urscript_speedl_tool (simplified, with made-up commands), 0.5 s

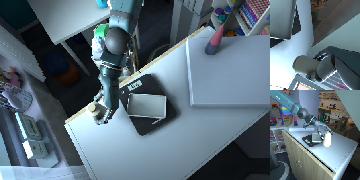R -189 515 146, -71 64 -29, 37 -1 -93, 46, tips 15 17 124, 21 78 126, 4 78 125. Camera 1760, -11 92 38, 99 12 0

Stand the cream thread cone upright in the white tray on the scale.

speedl(in_tool([0.130, 0.024, -0.165, -0.16, 0.00, -0.14]), a=5)
rq_move(174)
set_thumb([0.000, 0.000, 0.000])
set_index([0.000, 0.000, 0.000])
set_middle([0.000, 0.000, 0.000])
